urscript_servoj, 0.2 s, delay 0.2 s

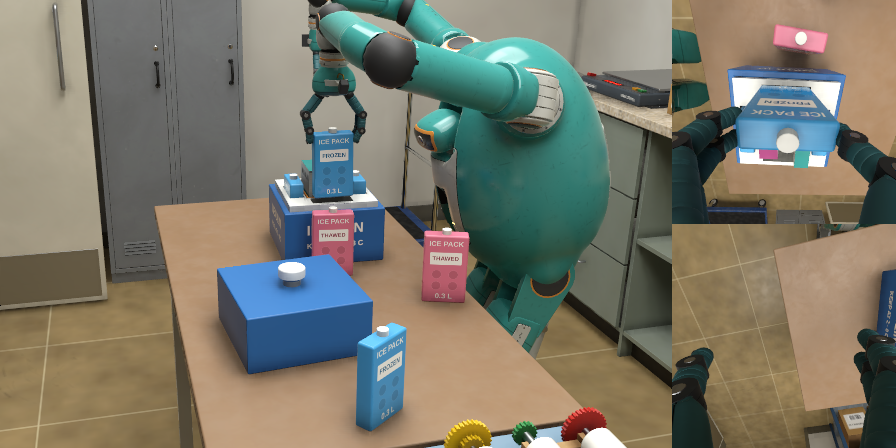R joints 87 102 -58 111 110 -99 -56, 371 -400 1096, 0 0 -100, 0 100 0, 126, tips 0 -75 146, 12 74 147, -12 74 147. L joints 110 50 -70 108 -72 94 89, 389 57 1078, -1 0 -100, 99 10 -1, 78, tips 0 51 145, 12 -45 146, -12 -45 146. Torso joints 472. Base. Camera 597 1744 1504, -12 -93 -34, -99 12 1
servoj([1.5205, 1.7848, -1.0147, 1.9449, 1.9284, -1.7218, -0.9839]) # right
rq_move(0) # right
set_thumb([0.000, -0.075, 0.146]) # right
set_index([0.012, 0.074, 0.147]) # right
set_middle([-0.012, 0.074, 0.147]) # right
servoj([1.9119, 0.8728, -1.2161, 1.8870, -1.2480, 1.6472, 1.5553]) # left
rq_move(96) # left
set_thumb([0.000, 0.051, 0.145]) # left
set_index([0.012, -0.045, 0.146]) # left
set_middle([-0.012, -0.045, 0.146]) # left
set_torso([0.472])
set_base([0.000, 0.000, 0.0000])

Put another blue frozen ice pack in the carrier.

servoj([1.5201, 1.7846, -1.0147, 1.9457, 1.9284, -1.7219, -0.9831]) # right
servoj([1.9075, 0.8651, -1.2243, 1.9051, -1.2720, 1.6300, 1.5833]) # left
rq_move(126) # left
set_thumb([0.000, 0.020, 0.141]) # left
set_index([0.012, -0.017, 0.142]) # left
set_middle([-0.012, -0.018, 0.142]) # left
set_base([0.000, 0.000, -0.0001])
